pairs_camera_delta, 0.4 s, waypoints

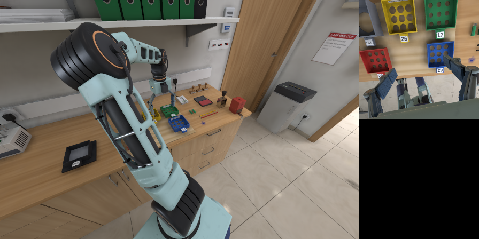R -96 -62 705, 1 75 66, 81 -40 44, 125. Base. Camera 598, 0 -74 -67

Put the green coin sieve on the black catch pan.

position x=-10 y=-17 z=+93 rotation rx=+0.7 ry=+4.4 rz=+4.4 | base forward=+0 left=+0 turn_left=+0.0
